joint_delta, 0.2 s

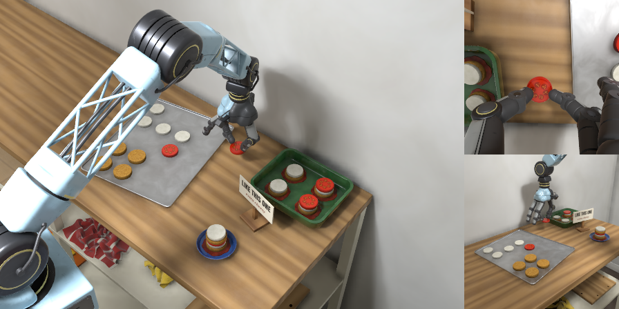R joints -4 56 16 80 -17 46 -74, 825 195 960, 0 2 -100, -16 99 2, 26, tips 0 -27 176, 30 103 173, 0 23 178, -30 103 173. Torso joints 641. Base. Camera -40 -786 2195, 46 54 -70, 76 -64 1

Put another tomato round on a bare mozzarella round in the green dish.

R536520503457497522458485t500503499i500500500m500496499r500500500 B500500500
